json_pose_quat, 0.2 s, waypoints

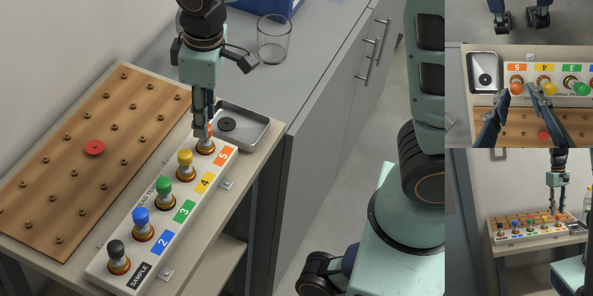R 419 -49 119, 1 0 -100, -15 99 0, 38. Camera 115 690 961, 22 -62 -76, -94 -35 1
{"arm": {"position": [0.419, -0.049, 0.119], "rotation": [0.004, -0.073, 0.997, -0.002], "gripper": 0.038}}

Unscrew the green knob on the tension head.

{"arm": {"position": [0.426, -0.001, 0.128], "rotation": [0.005, -0.468, 0.884, -0.001]}}
